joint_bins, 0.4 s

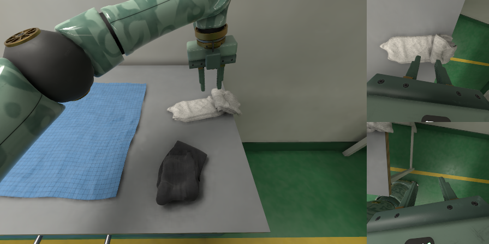R joints 154 76 -96 119 -121 135 -26, 466 -358 327, 18 3 -98, 36 -93 4, 52. L joints 120 -7 -80 52 131 -115 -81, 637 -80 235, 3 -14 -99, 1 -99 14, 35. Torso joints 98. Base. Head 0 48. Camera 269 0 486, 67 0 -74, 0 -100 0

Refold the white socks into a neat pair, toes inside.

128 128 128 128 128 128 128 121 129 171 127 186 140 123 152 91 128 128 128 128 128 128
